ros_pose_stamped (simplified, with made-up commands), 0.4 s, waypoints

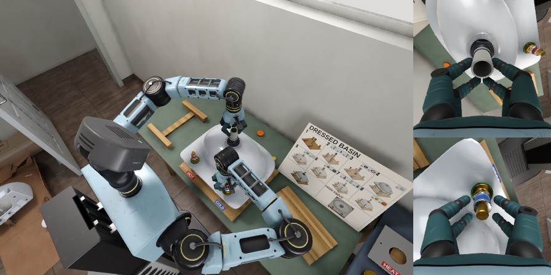R 350 -93 156, 0 0 -100, -86 50 0, 38, tips 19 -27 131, 19 27 131, -19 27 131, -19 -27 131. L 505 19 301, 0 0 -100, -87 50 0, 27, tips 19 21 131, 19 -21 131, -19 -10 128, -19 9 128. Base. Camera 86 -344 1013, 35 47 -81, 73 -68 -7
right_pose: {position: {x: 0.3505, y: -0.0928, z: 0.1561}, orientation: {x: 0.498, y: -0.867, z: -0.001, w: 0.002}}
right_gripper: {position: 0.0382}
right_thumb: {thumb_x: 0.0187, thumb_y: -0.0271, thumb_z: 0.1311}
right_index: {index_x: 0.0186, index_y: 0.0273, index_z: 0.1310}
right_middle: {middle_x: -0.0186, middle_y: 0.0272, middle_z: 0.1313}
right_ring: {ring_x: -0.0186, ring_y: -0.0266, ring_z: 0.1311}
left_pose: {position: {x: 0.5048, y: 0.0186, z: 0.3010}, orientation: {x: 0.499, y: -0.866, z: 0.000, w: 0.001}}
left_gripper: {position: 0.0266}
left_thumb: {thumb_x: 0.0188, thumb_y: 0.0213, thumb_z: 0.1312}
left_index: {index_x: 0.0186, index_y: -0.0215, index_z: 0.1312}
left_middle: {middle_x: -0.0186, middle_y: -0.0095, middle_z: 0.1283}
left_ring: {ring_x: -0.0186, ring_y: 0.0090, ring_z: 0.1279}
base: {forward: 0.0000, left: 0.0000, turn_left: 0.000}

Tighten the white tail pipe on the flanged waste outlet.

right_pose: {position: {x: 0.3505, y: -0.0929, z: 0.1561}, orientation: {x: 0.498, y: -0.867, z: -0.001, w: 0.002}}
right_gripper: {position: 0.0380}
right_thumb: {thumb_x: 0.0188, thumb_y: -0.0273, thumb_z: 0.1314}
right_index: {index_x: 0.0186, index_y: 0.0272, index_z: 0.1310}
right_ring: {ring_x: -0.0186, ring_y: -0.0268, ring_z: 0.1311}
left_pose: {position: {x: 0.5039, y: 0.0188, z: 0.3012}, orientation: {x: 0.516, y: -0.856, z: -0.001, w: 0.001}}
left_gripper: {position: 0.0338}
left_thumb: {thumb_x: 0.0188, thumb_y: 0.0258, thumb_z: 0.1309}
left_index: {index_x: 0.0186, index_y: -0.0259, index_z: 0.1311}
left_middle: {middle_x: -0.0186, middle_y: -0.0122, middle_z: 0.1278}
left_ring: {ring_x: -0.0186, ring_y: 0.0115, ring_z: 0.1274}
base: {forward: 0.0000, left: -0.0001, turn_left: 0.000}
